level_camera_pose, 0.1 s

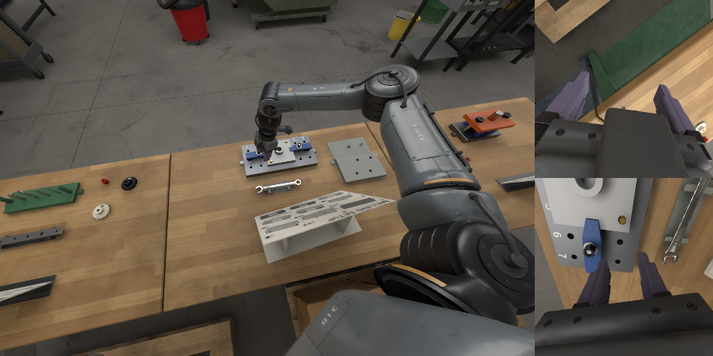R -15 646 445, -12 99 -2, 48 4 -87, 40. L -458 658 -261, -34 94 6, -81 -32 50, 94. Base. Head -41 63. Camera 778, 0 89 45, 100 0 0
R496662361488599498548504413040 L386664185466594506419468550094 B500500500 E500500

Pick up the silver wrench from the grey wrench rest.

R497662359486599497572509431040 E501500
